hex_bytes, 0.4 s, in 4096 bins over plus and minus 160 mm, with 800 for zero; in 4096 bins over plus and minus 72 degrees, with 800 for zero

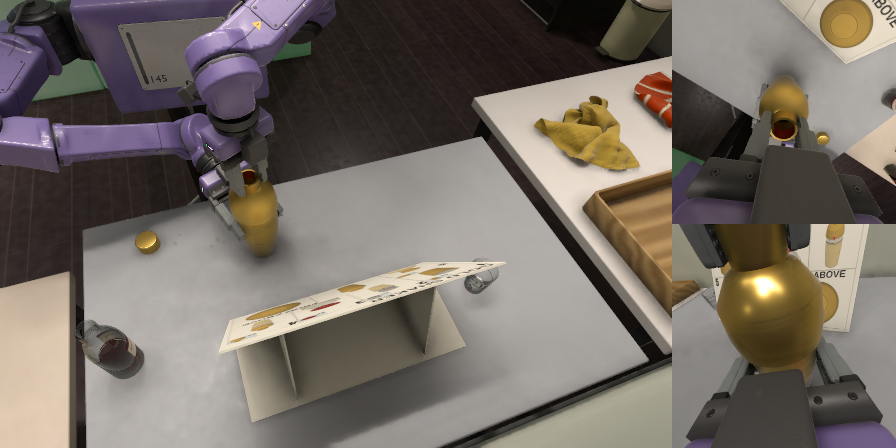R -117 647 443, 63 31 -71, -75 0 -66, 76. L -120 530 445, 1 100 0, -71 1 -71, 35. Base. Camera 738, 4 83 56, 100 -4 0

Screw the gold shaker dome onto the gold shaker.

8008008008008008004CB8047F67B5800800800FFF800800800
